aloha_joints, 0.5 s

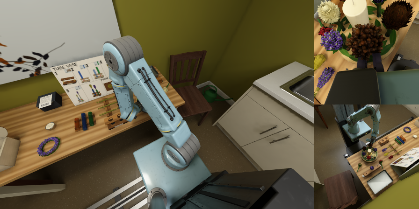R joints -17 40 12 141 -120 78 155, 442 15 94, 49 -69 -53, -80 -59 3, 11. Torso joints 518. Base. Camera 4 150 696, 52 -27 -81, -47 -88 0
[-0.304, 0.699, 0.206, 2.460, -2.101, 1.355, 2.706, 0.15, 0.518, 0.000, 0.000, 0.000]

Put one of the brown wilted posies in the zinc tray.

[-0.301, 0.653, 0.211, 2.463, -2.070, 1.344, 2.665, 0.01, 0.518, 0.000, 0.000, 0.000]
